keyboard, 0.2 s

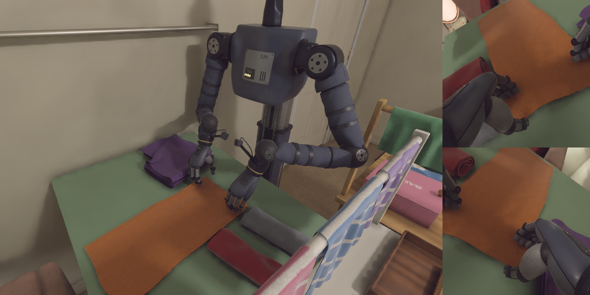R -43 602 740, 29 96 0, -69 21 -69, 53, tips 15 13 124, 21 81 125, 4 81 125, -13 81 122, -28 84 110. L 74 602 624, 0 96 29, 69 -21 69, 53, tips 15 -13 124, 21 -81 125, 4 -81 125, -13 -81 122, -28 -84 110. Base. Camera 1441, 1 53 85, 100 -3 0

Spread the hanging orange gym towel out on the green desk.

R> d1 r2 w1 i1 l1 z10 thumb 0 -4 0 index 0 3 0 middle 0 4 0 ring 0 3 0 little 1 0 0 L> r2 w2 i1 l1 z10 thumb 0 3 0 index 0 -3 0 middle 0 -3 0 ring 1 -3 0 little 0 -4 -1
